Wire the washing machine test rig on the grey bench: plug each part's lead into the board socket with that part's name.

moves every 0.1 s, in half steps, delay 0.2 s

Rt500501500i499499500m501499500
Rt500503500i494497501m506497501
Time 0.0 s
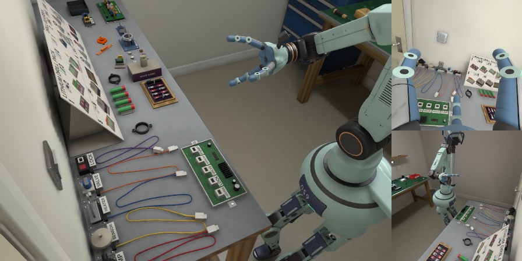C547 R535628434407507464466522592142t500418647i571541647m429541647e623572392

Rt500521506i478488506m522488506
Rt500532507i478488505m522488505
Rt500532506i478487504m522487504
Rt500536500i478487501m522487501
Rt500538493i481489499m519489499
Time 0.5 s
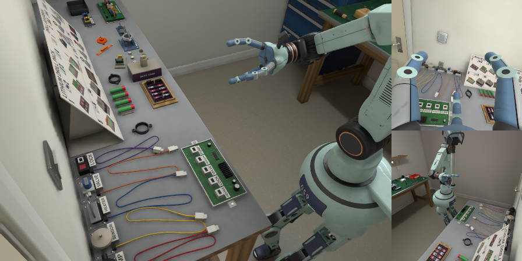C547 R535628434407507464466522592102t500442653i552530652m448530652e623572392

Rt500538488i485491498m515491498
Rt500536482i490494497m510494497
Rt500532477i493496496m507496496
Rt500528473i494496496m506496496
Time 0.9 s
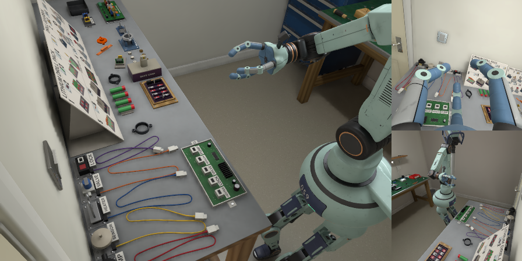C547 R535628434407507464466522592039t500488645i530518651m470518651e623572392

Rt500522476
Rt500516481
Rt500508485
R498506494502496496500t500503490
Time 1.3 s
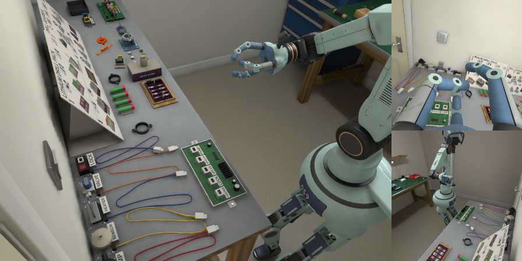C547 R535628434407507464466522592036t500523615i524513647m476513647e623572392

R494514487505490493500t500500495
R486522478508484488500t500499496
R481532469511478482500t500499496
R480538465513474478500
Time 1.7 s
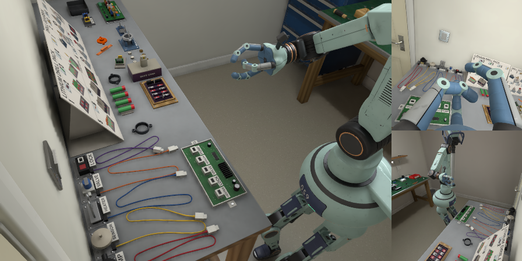C547 R534630432409511460463521590039t500528603i523513647m477513647e622572394

R478538463513474478500
R478538463513474478500
R477538462513472478500
R478538460516472478500t500500501
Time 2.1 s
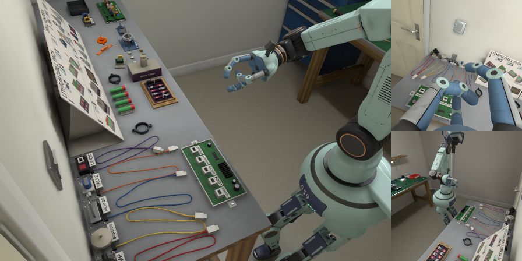C547 R530639424421529445449520584038t500527599i523513647m477513647e620571398

R477538462514472480500
R477540462514472480500t500501502
R476540460513472478500
R477540459514474480500t500501502
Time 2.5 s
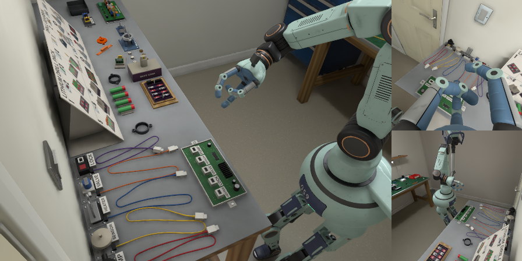C547 R526648415441546434435521573038t500528600i523513647m477513647e614572403

R477540459514472480500
R476540460514472480500
R474540459514472480500
R476540457514474480500
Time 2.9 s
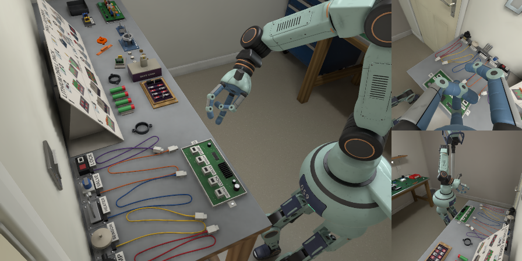C547 R521657406463561430425525561039t500529602i523513647m477513647e605575408

R476540457514474480500
R476540457514472480500
R476542457515472481500
R476542457515474481500
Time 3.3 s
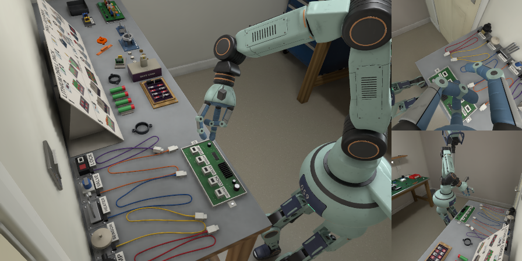C547 R516666397489573432418532547039t500529603i523513647m477513647e593579409

R474542456515474481500
R474542456515474481500
R476542455515474481500
R476542455515474481500
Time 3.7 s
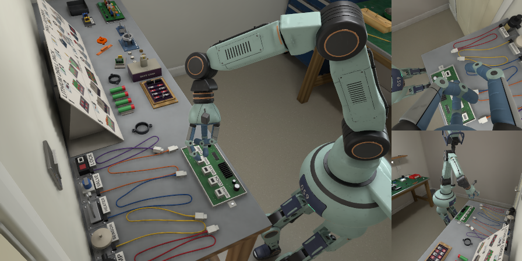C547 R512676387514580442415539534039t500529603i523513647m477513647e578588407

R476544455515474481500
R475548453515472481500
R476548455515472481500
R477550459517474483500
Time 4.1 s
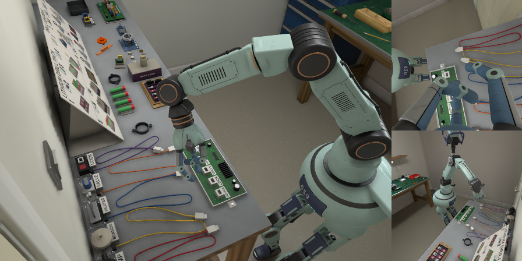C547 R507686378536582457415549522039t500529603i523513647m477513647e563601401

R478554460518474481500
R484560466518474481500
R487564474517474483500
R491554484515478487500
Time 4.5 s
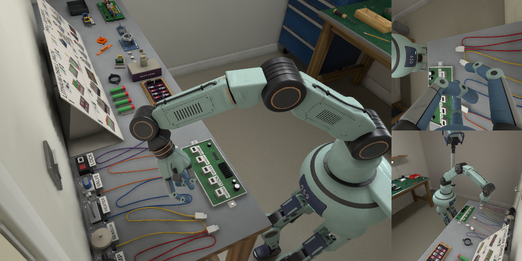C547 R503697370555580477420559512039t500529603i523513647m477513647e550621392

R496542493512484489500
R499526499507490493500
hold
hold
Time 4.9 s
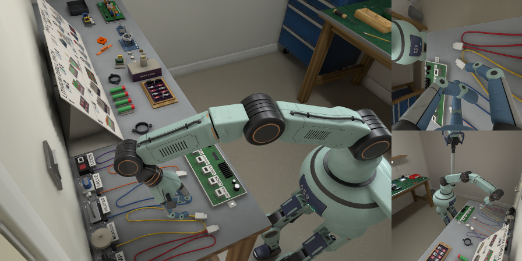C547 R502708367565576494425565507039t500529603i523513647m477513647e544638386

hold
hold
R507512499
R514526501500498500500
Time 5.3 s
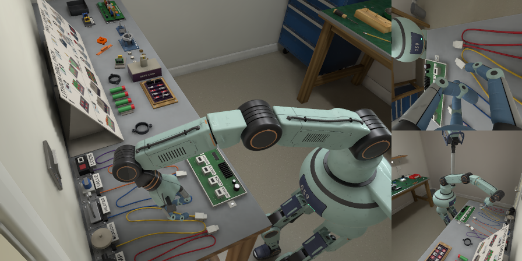C547 R502708367566575495425566506039t500529603i523513647m477513647e544638386

R518534500500496500500
R520536501500496500500
R518532500
R516526500499498501500
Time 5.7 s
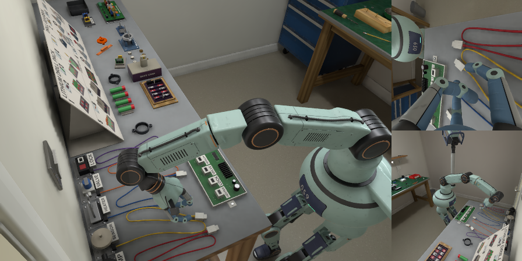C547 R505714367566575496425566505039t500529603i523513647m477513647e545636386

R516522500
R516518500
R510512499
hold
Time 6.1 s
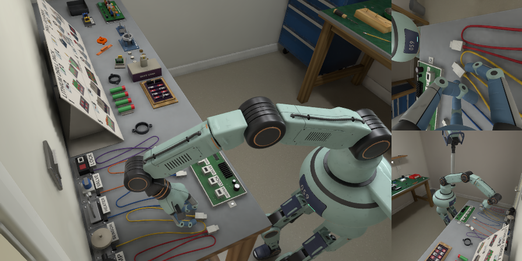C547 R509719367565576496425566503039t500529603i523513647m477513647e545634385

hold
hold
Ri490494500m510494500
hold
Ri490494500m510494500
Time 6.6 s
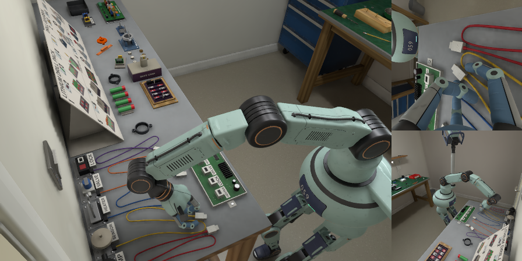C547 R510720367565576496424565504037t500529603i522512647m478512647e545634385

Ri493497499m507496499
Ri489496498m511496498
Ri485495496m515496496
Rm518496494
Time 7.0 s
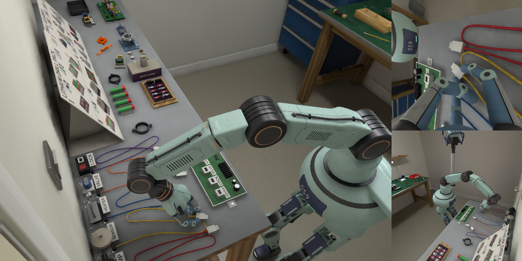C547 R510720367565576496424565504027t500529603i516508648m484507648e545634385

Rm522497491
Rm522499490
Rm520502491
hold
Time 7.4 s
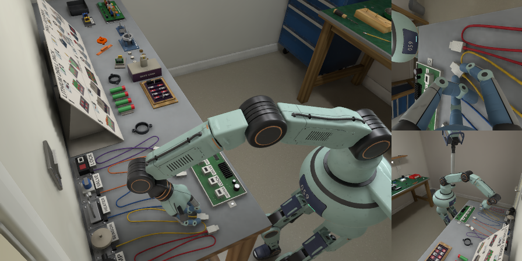C547 R509720367565576496424565504025t500529603i518505650m487505648e545634385

hold
hold
Rm497502500
Ri508505501m491505500
